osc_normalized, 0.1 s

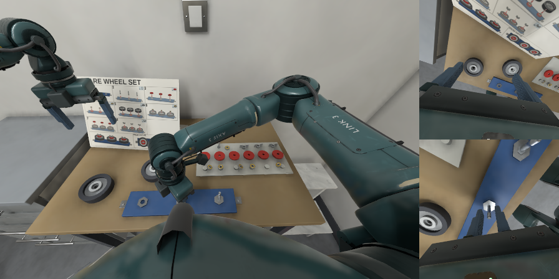R 309 47 53, -1 1 -100, -84 -54 0, 26. L 505 282 221, 0 0 -100, 4 -100 0, 110. Base. Head -10 45. Camera 110 -14 482, 70 -12 -70, -17 -99 0

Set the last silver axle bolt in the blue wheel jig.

[0.000, 0.000, 0.040, 0.000, 0.000, 0.000, 0.53, -0.007, 0.035, -0.019, 0.000, 0.000, 0.036, -1.00, 0.000, 0.000, 0.000, 0.000, 0.000]
